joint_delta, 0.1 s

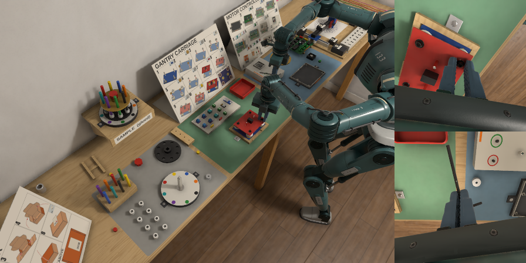R joints 94 15 -95 83 -85 87 -102, 483 -18 977, 0 0 -100, -18 -98 0, 3. L joints 92 45 -103 97 89 -78 133, 482 215 912, 1 1 -100, -99 16 0, 14. Torso joints 403. Base. Camera 457 1159 1946, 21 -59 -78, -94 -33 0

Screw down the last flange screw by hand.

R500500500500500500500497 L496500505502493496748486 B500500500
